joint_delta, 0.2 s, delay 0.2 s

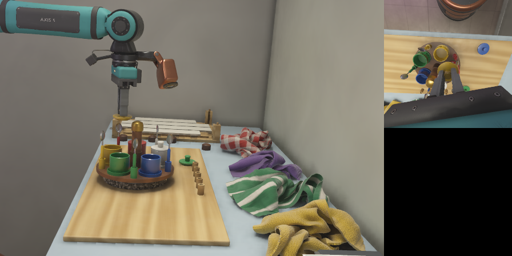R joints 8 -2 93 0 89 -28, 628 -76 190, 0 0 -100, -34 94 0, 16. Camera 797 -1296 428, 2 98 -22, 100 0 7

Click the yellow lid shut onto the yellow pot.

R529485580497436471484
